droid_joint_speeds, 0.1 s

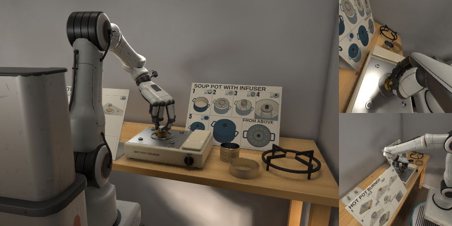R joints -4 7 104 -66 108 92, 503 -97 117, 1 0 -100, -44 -90 -1, 19, tips 20 45 176, 34 84 178, 9 86 176, -14 61 80, -31 59 73. Torso joints 352. Base. Camera -534 -368 451, 94 22 -25, 22 -97 0

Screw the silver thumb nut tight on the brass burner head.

[0.35, 0.63, -0.83, 0.00, 1.42, 0.68, 0.97, 0.000, 0.000, 0.000, 0.000, 0.000, 0.000, 0.000, 0.000, 0.000, 0.000, 0.000, 0.000, 0.000, 0.000, 0.000, 0.000, 0.000, 0.000, 0.00]
